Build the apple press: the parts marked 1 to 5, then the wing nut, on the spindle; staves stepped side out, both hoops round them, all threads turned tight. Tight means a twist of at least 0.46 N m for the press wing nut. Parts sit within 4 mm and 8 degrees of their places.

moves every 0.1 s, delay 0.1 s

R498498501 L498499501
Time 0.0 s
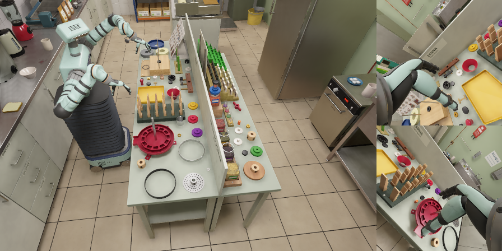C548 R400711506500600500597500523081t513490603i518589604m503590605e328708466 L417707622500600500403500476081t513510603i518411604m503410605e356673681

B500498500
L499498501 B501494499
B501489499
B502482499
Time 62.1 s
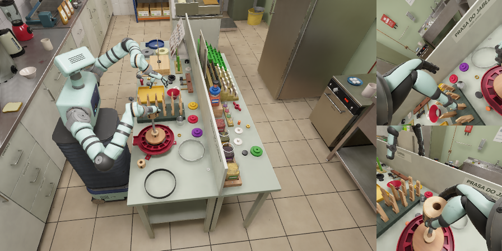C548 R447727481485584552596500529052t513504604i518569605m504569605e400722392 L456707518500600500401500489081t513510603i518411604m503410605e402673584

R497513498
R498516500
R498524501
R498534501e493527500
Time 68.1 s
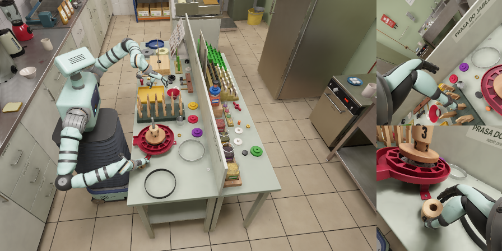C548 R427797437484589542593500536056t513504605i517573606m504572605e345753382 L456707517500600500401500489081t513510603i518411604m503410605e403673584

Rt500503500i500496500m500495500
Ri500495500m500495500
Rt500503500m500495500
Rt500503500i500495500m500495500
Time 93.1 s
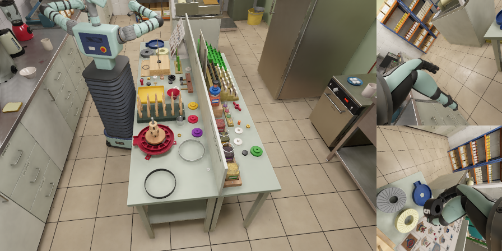C548 R389718781539592495481514597039t513513605i518565605m503564605e436692721 L261720799500600500483500401081t513510603i518411604m503410605e207670721

hold
hold
hold
R501498498 L500497498
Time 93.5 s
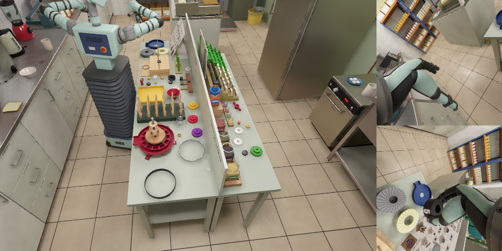C548 R389719781539592495481513597039t513513605i518565605m503564605e436692721 L261720799500600500483500401081t513510603i518411604m503410605e207670721

R502498497
L501497498
Rt500523495m502492498 L501498498
hold
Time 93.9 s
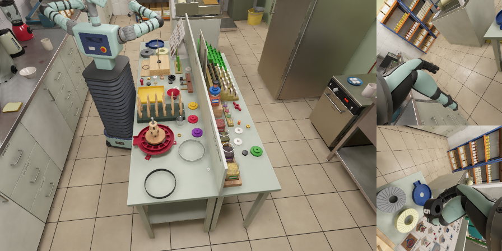C548 R389719781539592495481513597039t513513605i518565605m503564605e437692720 L261719799500600500483500401081t513510603i518411604m503410605e207670721

hold
B499500498
B495499492
R501498498 B489498482
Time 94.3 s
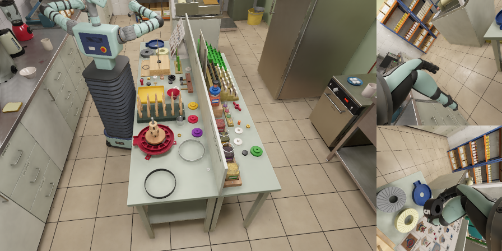C548 R389719781539592495481513597039t512513605i518565605m504564605e437692718 L262720799500600500483499402081t513510603i518411604m503410605e208670722

B484496472
B478495464
R501497495500500500500 B473495456
Rt503523495 B468494448
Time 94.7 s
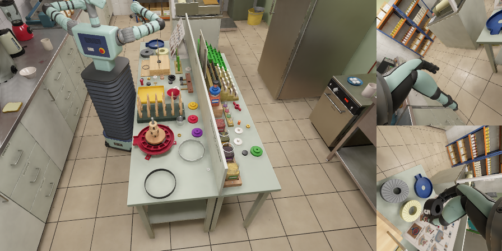C548 R401719766538592491491513599039t512513605i518565605m504564605e443692697 L275720797500600500474499404081t513510603i518411604m503410605e214670724

B464493440
B461493434
B458493430
B455493426
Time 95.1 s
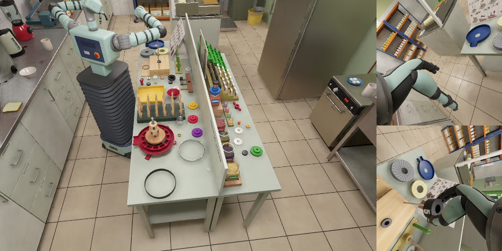C548 R418719734536592484509514599039t513513605i518565605m504564605e447692656 L301720787500600500456499410081t513510603i518411604m503410605e228670728

R499497498 B453493422
B452492420
B452492420
B452492421
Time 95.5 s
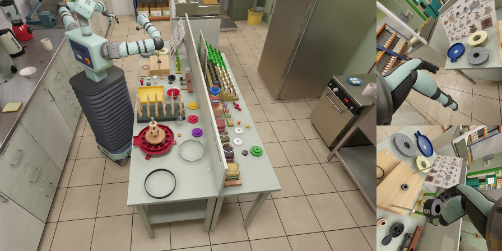C548 R430719694532592477530514595039t513513605i518565605m504564605e443692618 L326719771499600500438499421081t513510603i518411604m503410605e241670728

B453492422
B455493425
B457493429
B460493434
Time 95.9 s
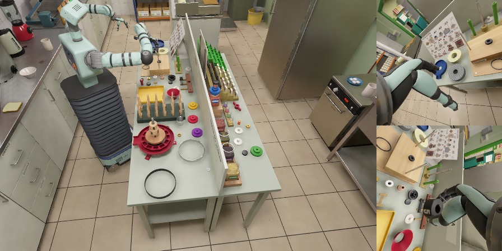C548 R433719642524592470553514583039t513513605i518565605m504564605e423692561 L353719743499600500420500440081t513510603i518411604m503410605e262670725

B464494440
B468494446
B472495454
B477496462
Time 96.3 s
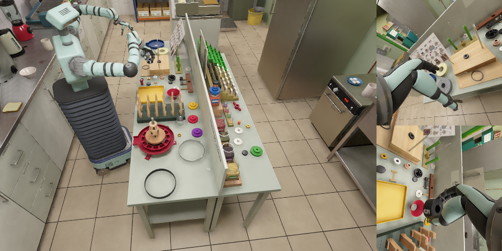C548 R427719608519592466567513573039t513513605i518565605m504564605e404692532 L366719722500600500410500456081t513510603i518411604m503410605e273670720

B483496471
B488497480
B493499490
B500498494
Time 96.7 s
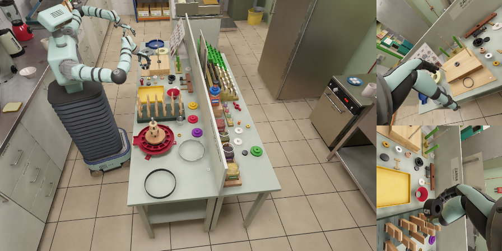C548 R422719593516592464573514567039t513513605i518565605m504564605e395692521 L371719711500600500407500463081t513510603i518411604m503410605e277670718

B506493488
Rt503523495m500492498 B512486475
B518479462
B523472451
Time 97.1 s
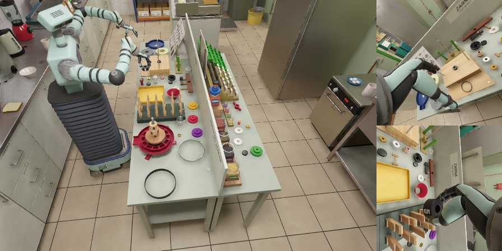C548 R426718585514592463577514563039t513513605i518565605m504564605e397692510 L382720706500600499405500468081t513510603i518411604m503410605e293670715

B526466441
B529461433
B531459428
B532458426
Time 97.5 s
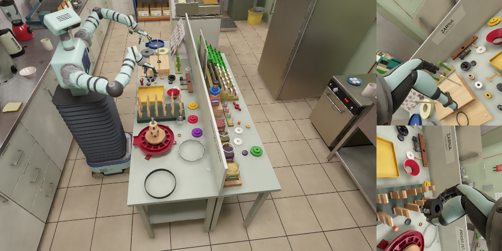C548 R441719547507592461587514547039t514513605i518565605m504564605e397692479 L420720674499600500401499486081t513510603i518411604m503410605e335670700

B532457426
B531459429
B529462434
B526466441
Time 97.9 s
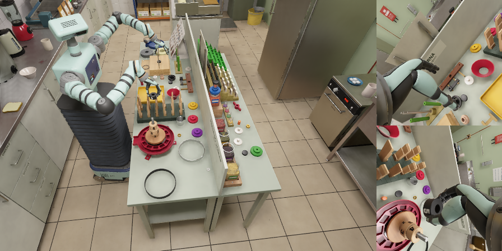C548 R448719502498592461595514527039t514513605i518565605m504564605e390692445 L455720630499600500400499509081t513510603i518411604m503410605e377670675

B522472450
B517479461
B512486474
B506493488
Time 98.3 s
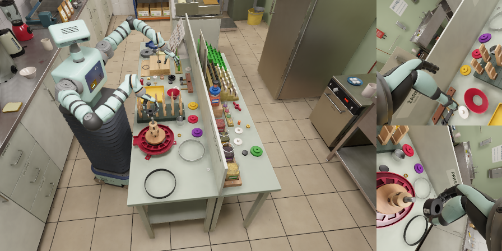C548 R446719471492592462598514513039t514513605i518565605m504564605e382692427 L472719598500600501403499522081t513510603i518411604m503410605e398670657

hold
hold
hold
hold
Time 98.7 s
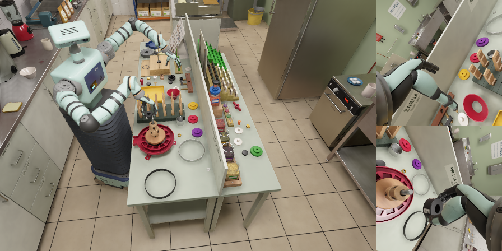C548 R446719470492592461598514512039t514513605i518565605m504564605e382692427 L473719596500600500403500524081t513510603i518411604m503410605e399670656

hold
Rt500523495
hold
hold
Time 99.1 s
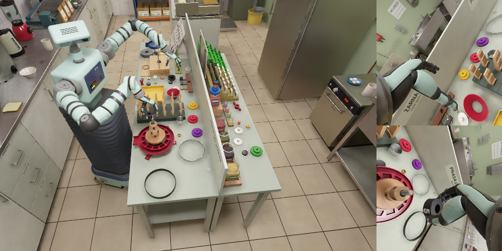C548 R446719470492592462598514512039t514513605i518565605m504564605e382692427 L473720596500600500403499524081t513510603i518411604m503410605e399670656

hold
R498500508
R499505516501501500500
R501509522501502499500
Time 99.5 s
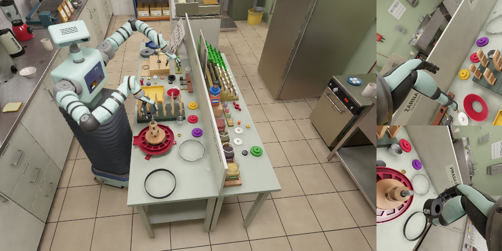C548 R446720473492592462598514512039t513513605i518565605m504564605e384692429 L473719596500600500403500524081t513510603i518411604m503410605e399670656

R503513525501502499500
R502516518501502499500
R500516509501501499500
R499510503
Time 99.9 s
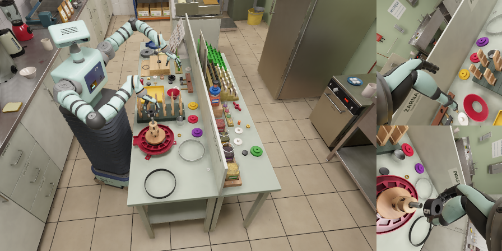C548 R447727481492593463599513509039t513513605i518565605m504564605e388695433 L473720597500600500403500524081t513510603i518411604m503410605e399670656

R498504500
R498501499501500500500
hold
R499497500
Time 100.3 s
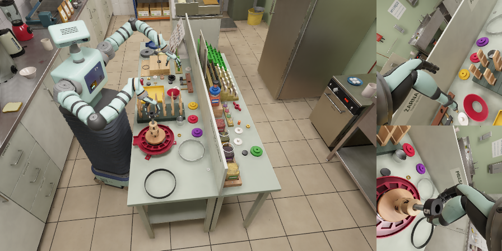C548 R447729482492593464599512509039t513513605i518565605m504564605e388697433 L473719596500600500403500524081t513510603i518411604m503410605e399670656

hold
hold
hold
R497504499500500499500
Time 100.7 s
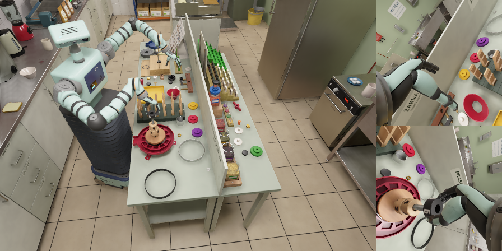C548 R447729482492593464599512509039t513513605i518565605m504564605e388697433 L473720596500600500403500524081t513510603i518411604m503410605e399670656

R497511499500500498500
R497513499
R498514499
R499518499
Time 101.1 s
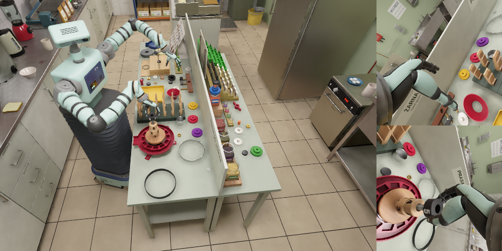C548 R447735482493593464599511509039t513513605i518565605m504564605e387701432 L473720596500600500403500524081t513510603i518411604m503410605e399670656

R498522500e497519501
R498518500e498518502
R499512500t502523495e498512501
R499505500
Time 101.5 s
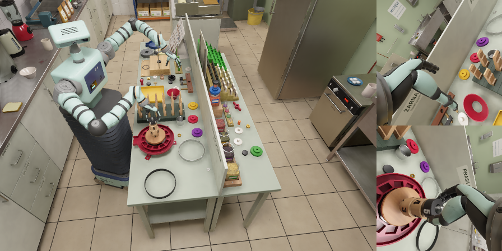C548 R447744482493593464599511509039t513513605i518565605m504564605e386708433 L473720596500600500403500524081t513510603i518411604m503410605e399670656

R498500500
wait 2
R499498499t502518497i499488498m500494499
Rt500506500i500496500m500498500
Rt500499500i500501500m500501500
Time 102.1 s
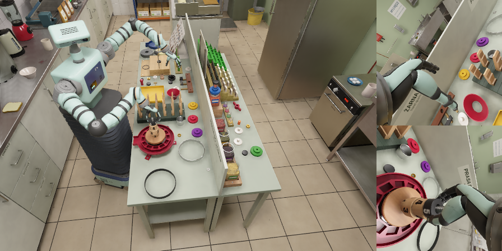C548 R447745481493593464599511509039t513513605i518565605m504564606e385708433 L473720596500600500403500524081t513510603i518411604m503410605e399670656

Rt500499500i500501500m500501500
Rt500499500i500502500m500502500
Rt500498500i500502500m500502500
Rt500495500i500506500m500506500
hold
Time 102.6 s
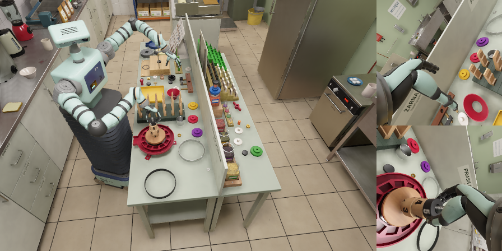C548 R447745481493593464599511509045t513510605i518568606m504567606e385708433 L473720596500600500403500524081t513510603i518411604m503410605e399670656

Rt500497500i499503500
hold
hold
Rt500501500
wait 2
R499488504t500498500i500502500m500502500
